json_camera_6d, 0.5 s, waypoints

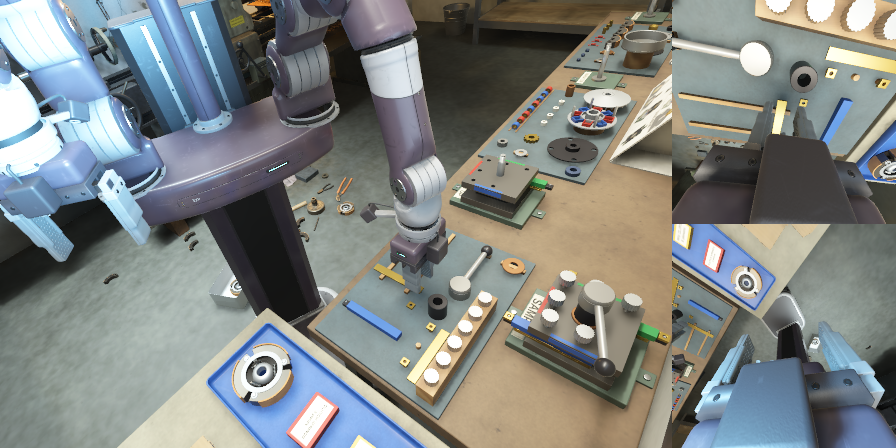R -299 20 478, 17 73 67, -98 20 2, 94. L 152 97 688, 16 72 67, -66 59 -47, 32. Base. Camera 613, -16 -73 -67
{"right": {"position": [-0.299, 0.020, 0.478], "rotation": [0.120, 0.657, -0.744, -0.979, 0.203, 0.022], "gripper": 0.094}, "left": {"position": [0.152, 0.097, 0.688], "rotation": [0.738, 0.366, -0.567, -0.655, 0.588, -0.474], "gripper": 0.032}, "base": [0.000, 0.000, 0.000]}

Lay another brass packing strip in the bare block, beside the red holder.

{"right": {"position": [-0.299, 0.019, 0.478], "rotation": [0.120, 0.658, -0.744, -0.979, 0.203, 0.022], "gripper": 0.094}, "left": {"position": [0.159, 0.119, 0.709], "rotation": [0.738, 0.366, -0.567, -0.656, 0.588, -0.474], "gripper": 0.032}, "base": [0.000, 0.000, 0.000]}
